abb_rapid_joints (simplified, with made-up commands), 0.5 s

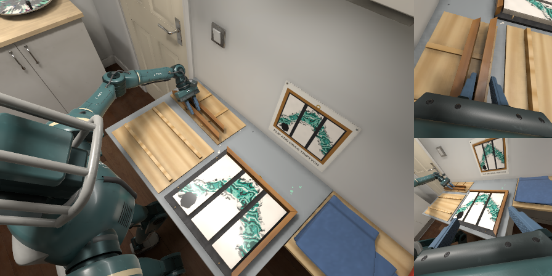R joints -25 53 64 126 -63 85 -24, 323 -359 306, 57 67 -48, 71 -69 -12, 110. L joints 66 60 -80 53 -53 75 -95, 522 420 52, 15 -61 -78, -97 -24 0, 31. Torso joints 363. Base. Camera 261 -317 958, 23 51 -83, 91 -41 -1
T_ROB_R: MoveAbsJ [-25.0,53.2,64.1,125.7,-63.1,84.6,-24.3], v10, fine, tool0;
T_ROB_R: g_MoveTo 110.0;
T_ROB_L: MoveAbsJ [66.3,60.2,-79.6,53.1,-52.6,74.7,-95.0], v10, fine, tool0;
T_ROB_L: g_MoveTo 30.5;
Set_torso [363.5];
Set_base [0.0,0.0,0.0];

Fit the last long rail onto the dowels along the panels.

T_ROB_L: MoveAbsJ [66.4,60.1,-79.8,52.9,-52.5,74.6,-95.1], v10, fine, tool0;
T_ROB_L: g_MoveTo 0.0;
Set_base [0.0,-0.2,0.0];
